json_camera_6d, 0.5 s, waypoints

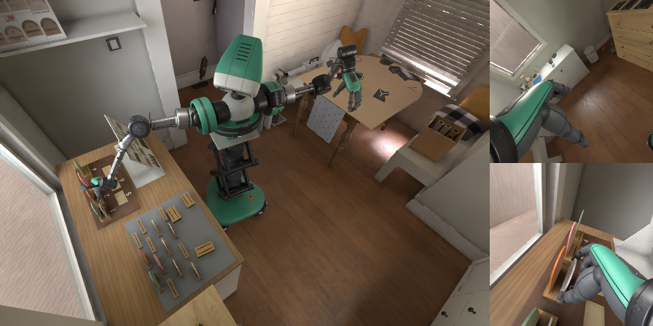R -831 162 1302, -43 68 59, -59 -71 39, 49, tips 15 3 124, 15 90 125, 6 44 67, -10 41 59, -22 40 54. L 469 -292 1119, -6 61 79, -45 -72 52, 96, tips 15 12 123, 21 -106 124, 4 -106 125, -13 -107 122, -28 -104 102. Base. Camera 1268, 6 -61 -79
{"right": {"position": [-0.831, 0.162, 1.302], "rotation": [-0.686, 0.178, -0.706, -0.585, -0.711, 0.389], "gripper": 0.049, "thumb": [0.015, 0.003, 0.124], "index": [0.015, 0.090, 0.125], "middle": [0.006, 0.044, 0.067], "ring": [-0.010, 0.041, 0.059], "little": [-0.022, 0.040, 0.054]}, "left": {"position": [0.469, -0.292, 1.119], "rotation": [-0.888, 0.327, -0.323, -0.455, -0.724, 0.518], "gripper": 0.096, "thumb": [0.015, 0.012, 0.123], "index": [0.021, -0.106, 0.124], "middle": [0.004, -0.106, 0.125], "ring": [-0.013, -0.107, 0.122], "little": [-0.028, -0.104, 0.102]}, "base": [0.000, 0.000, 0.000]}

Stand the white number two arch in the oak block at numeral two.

{"right": {"position": [-0.832, 0.166, 1.302], "rotation": [-0.719, 0.197, -0.666, -0.593, -0.674, 0.441], "gripper": 0.034, "thumb": [0.016, 0.010, 0.125], "index": [0.015, 0.085, 0.126], "middle": [0.006, 0.044, 0.066], "ring": [-0.010, 0.042, 0.058], "little": [-0.021, 0.039, 0.055]}, "left": {"position": [0.469, -0.292, 1.119], "rotation": [-0.888, 0.327, -0.323, -0.455, -0.724, 0.519], "gripper": 0.096, "thumb": [0.015, 0.012, 0.123], "index": [0.021, -0.106, 0.124], "middle": [0.004, -0.106, 0.125], "ring": [-0.013, -0.107, 0.122], "little": [-0.028, -0.104, 0.102]}, "base": [0.000, 0.000, 0.000]}
